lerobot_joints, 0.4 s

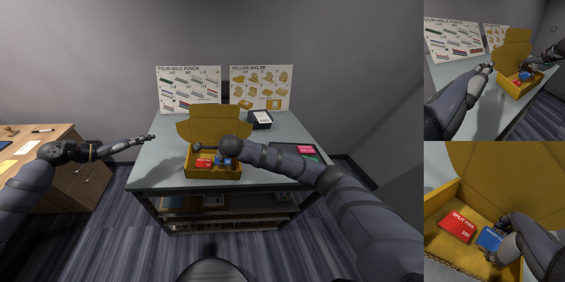R joints 59 27 -70 110 28 -94 74, 530 -60 909, 0 0 -100, 100 -7 0, 43, tips 15 16 124, 21 74 125, 4 74 125, -13 74 122, -27 71 109. L joints 10 58 -3 109 106 -62 4, 467 244 996, -17 -70 -70, -92 37 -15, 29, tips 56 -104 74, 27 -143 97, 4 -154 102, -17 -145 97, -40 -123 85. Torso joints 695. Base. Head -2 44. Camera 132 -3 1410, 72 -2 -69, -3 -100 0
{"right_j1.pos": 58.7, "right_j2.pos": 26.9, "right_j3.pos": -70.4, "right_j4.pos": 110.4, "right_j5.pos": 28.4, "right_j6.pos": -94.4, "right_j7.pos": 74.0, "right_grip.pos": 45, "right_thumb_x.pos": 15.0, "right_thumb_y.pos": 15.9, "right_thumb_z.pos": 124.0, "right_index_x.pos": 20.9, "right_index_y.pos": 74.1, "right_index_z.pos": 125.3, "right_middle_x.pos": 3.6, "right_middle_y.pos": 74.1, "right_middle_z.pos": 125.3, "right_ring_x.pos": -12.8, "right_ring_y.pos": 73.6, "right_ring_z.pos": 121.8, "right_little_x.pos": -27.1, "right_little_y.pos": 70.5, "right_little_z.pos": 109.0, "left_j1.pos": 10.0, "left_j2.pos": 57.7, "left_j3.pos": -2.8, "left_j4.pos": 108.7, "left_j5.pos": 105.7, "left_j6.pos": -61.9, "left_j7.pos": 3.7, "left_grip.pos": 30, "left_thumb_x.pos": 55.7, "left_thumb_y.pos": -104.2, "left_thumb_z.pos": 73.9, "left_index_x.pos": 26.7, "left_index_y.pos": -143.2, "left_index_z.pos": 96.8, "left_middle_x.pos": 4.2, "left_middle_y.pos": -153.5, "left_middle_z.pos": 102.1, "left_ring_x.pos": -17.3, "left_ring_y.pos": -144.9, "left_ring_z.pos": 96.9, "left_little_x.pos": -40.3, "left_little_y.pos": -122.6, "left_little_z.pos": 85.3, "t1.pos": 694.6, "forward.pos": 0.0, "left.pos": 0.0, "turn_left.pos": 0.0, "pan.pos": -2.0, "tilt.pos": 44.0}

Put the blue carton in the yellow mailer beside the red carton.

{"right_j1.pos": 56.5, "right_j2.pos": 27.1, "right_j3.pos": -72.3, "right_j4.pos": 109.0, "right_j5.pos": 25.7, "right_j6.pos": -91.4, "right_j7.pos": 75.0, "right_grip.pos": 29, "right_thumb_x.pos": 14.9, "right_thumb_y.pos": 27.6, "right_thumb_z.pos": 122.2, "right_index_x.pos": 20.9, "right_index_y.pos": 68.4, "right_index_z.pos": 124.4, "right_middle_x.pos": 3.8, "right_middle_y.pos": 70.6, "right_middle_z.pos": 124.9, "right_ring_x.pos": -12.6, "right_ring_y.pos": 71.8, "right_ring_z.pos": 120.9, "right_little_x.pos": -27.2, "right_little_y.pos": 70.3, "right_little_z.pos": 109.0, "left_j1.pos": 10.0, "left_j2.pos": 57.7, "left_j3.pos": -2.8, "left_j4.pos": 108.7, "left_j5.pos": 105.7, "left_j6.pos": -61.9, "left_j7.pos": 3.6, "left_grip.pos": 30, "left_thumb_x.pos": 55.0, "left_thumb_y.pos": -103.8, "left_thumb_z.pos": 74.4, "left_index_x.pos": 26.7, "left_index_y.pos": -142.8, "left_index_z.pos": 96.5, "left_middle_x.pos": 3.9, "left_middle_y.pos": -152.9, "left_middle_z.pos": 102.2, "left_ring_x.pos": -17.3, "left_ring_y.pos": -145.1, "left_ring_z.pos": 96.7, "left_little_x.pos": -40.4, "left_little_y.pos": -123.1, "left_little_z.pos": 84.7, "t1.pos": 695.1, "forward.pos": 0.1, "left.pos": 0.0, "turn_left.pos": 0.0, "pan.pos": -1.9, "tilt.pos": 44.0}
